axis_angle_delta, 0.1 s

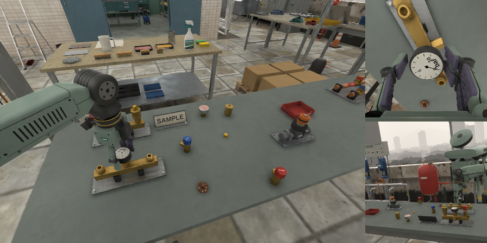R 593 137 114, 0 0 -100, 96 -28 0, 64. Base. Head -7 40. Camera 240 -11 537, 76 -10 -65, -13 -99 0

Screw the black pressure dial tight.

position: 0.0 0.0 0.0; rotation: 0.00 0.00 1.00 18.7; gripper: 4.5
base: 0.0 0.0 0.0
head: 0.1 0.0
